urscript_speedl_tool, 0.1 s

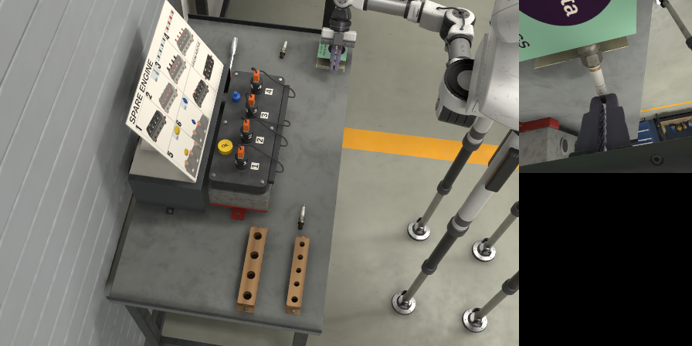R 244 1622 1301, -10 76 -64, 99 0 -17, 4. Base. Camera 1681, 0 87 48, 100 0 0

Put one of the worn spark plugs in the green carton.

speedl(in_tool([0.050, 0.009, -0.029, 0.00, 0.00, 0.00]), a=5)
rq_move(254)
set_base([0.000, 0.000, 0.00])
